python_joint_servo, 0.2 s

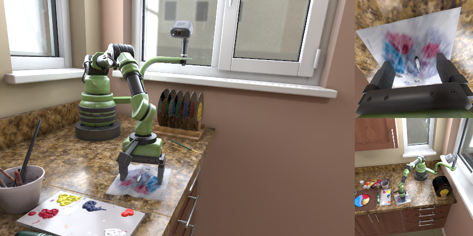R joints -6 75 62 -13 51 26, 409 43 14, 0 0 -100, -55 -84 0, 88. Camera 934 -152 332, -84 47 -26, 47 88 6
arm.servo_j([-0.103, 1.301, 1.085, -0.228, 0.882, 0.449])
arm.gripper.move(0.088)

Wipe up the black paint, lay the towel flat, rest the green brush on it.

arm.servo_j([-0.074, 1.303, 1.093, -0.226, 0.871, 0.423])
arm.gripper.move(0.089)
